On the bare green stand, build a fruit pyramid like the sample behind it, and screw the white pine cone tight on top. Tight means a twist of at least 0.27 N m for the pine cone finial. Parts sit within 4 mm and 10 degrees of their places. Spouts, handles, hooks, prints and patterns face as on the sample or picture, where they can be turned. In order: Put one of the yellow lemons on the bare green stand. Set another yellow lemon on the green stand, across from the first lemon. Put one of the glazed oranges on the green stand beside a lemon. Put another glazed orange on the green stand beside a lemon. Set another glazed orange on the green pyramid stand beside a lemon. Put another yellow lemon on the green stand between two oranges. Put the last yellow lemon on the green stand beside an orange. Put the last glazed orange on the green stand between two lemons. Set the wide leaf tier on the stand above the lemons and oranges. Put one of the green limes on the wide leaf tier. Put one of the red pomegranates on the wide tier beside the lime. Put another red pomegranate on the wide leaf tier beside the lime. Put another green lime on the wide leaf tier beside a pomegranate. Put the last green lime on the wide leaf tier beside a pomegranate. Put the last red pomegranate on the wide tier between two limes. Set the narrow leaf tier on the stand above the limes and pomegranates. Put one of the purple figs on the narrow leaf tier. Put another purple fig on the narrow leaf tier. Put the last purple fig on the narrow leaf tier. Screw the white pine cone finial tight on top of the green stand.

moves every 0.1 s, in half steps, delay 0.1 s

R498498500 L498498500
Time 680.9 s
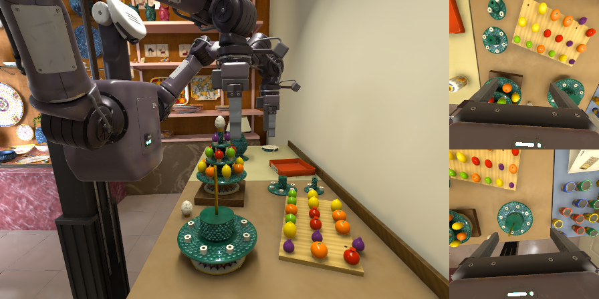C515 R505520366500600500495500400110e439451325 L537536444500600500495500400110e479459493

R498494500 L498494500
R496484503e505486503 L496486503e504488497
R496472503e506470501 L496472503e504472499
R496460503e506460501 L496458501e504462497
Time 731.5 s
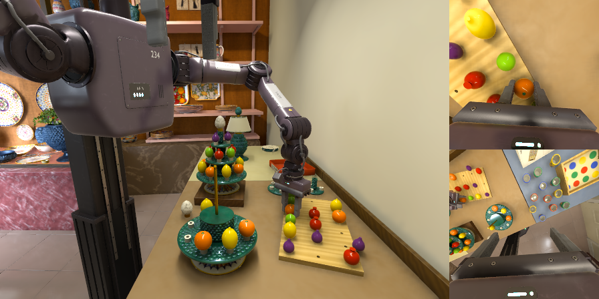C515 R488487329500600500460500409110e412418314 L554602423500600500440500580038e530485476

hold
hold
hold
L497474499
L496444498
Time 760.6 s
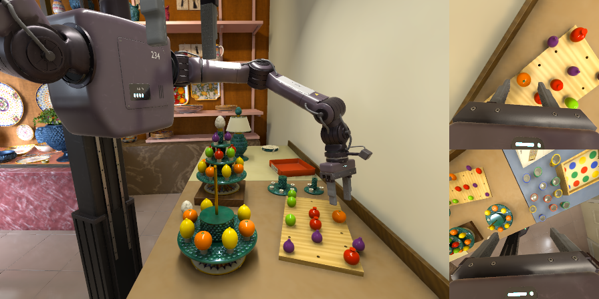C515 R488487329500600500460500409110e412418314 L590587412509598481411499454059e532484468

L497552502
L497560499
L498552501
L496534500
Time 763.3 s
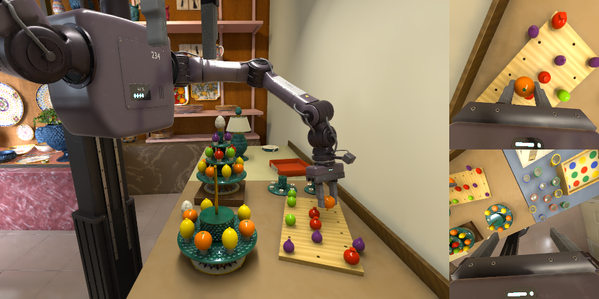C515 R488487329500600500460500409110e412418314 L576588410507598480405501468038e531482474

L400468486500528500500
L398470487500526500500
L398470487501526502500e494480520
L398472487501526502500e496480512
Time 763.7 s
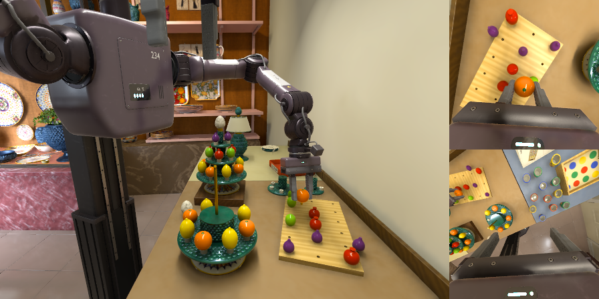C515 R488487329500600500460500409110e412418314 L555581407503598479401501488038e529477483

L397476488501526502500e498486504
L397478488500526500500e498492501
L396480487498528501500e500492500
L396482487498528501500e503492489
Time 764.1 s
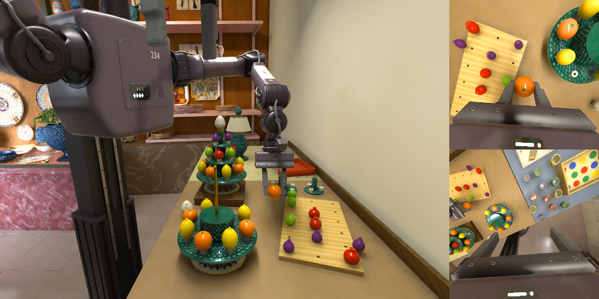C515 R488487329500600500460500409110e412418314 L532576405499598479400501509038e528474485

L397484486500526500500
L397490488501526502500
L403496487501524502500
L420500488500520500500
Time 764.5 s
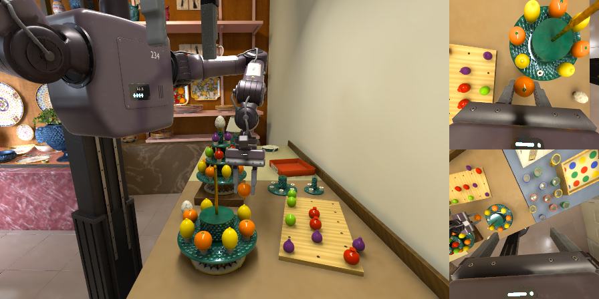C515 R488487329500600500460500409110e412418314 L510573402494598480404500529038e529473482

L444502492500514500500
L472502496e505496481
L491500501500502500500e501498490
hold
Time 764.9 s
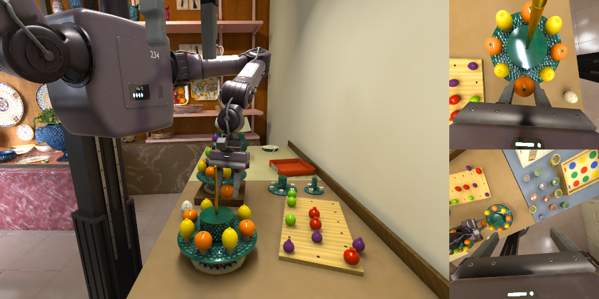C515 R488487329500600500460500409110e412418314 L500573400493598481407500537038e530473475

hold
hold
hold
L498516501
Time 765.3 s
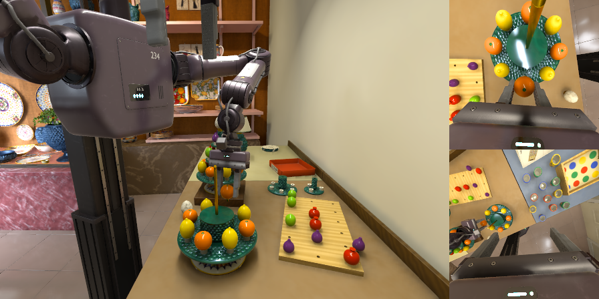C515 R488487329500600500460500409110e412418314 L500573400493598481407500537038e530474475

L498534501
L500540500
L501538502
L499530503
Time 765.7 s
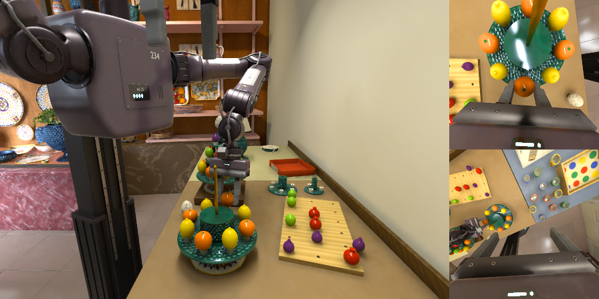C515 R488487329500600500460500409110e412418314 L500580400493598481407500537038e531477474

L497520502e503510493
L498516501e502504492
L498516501
L498510501
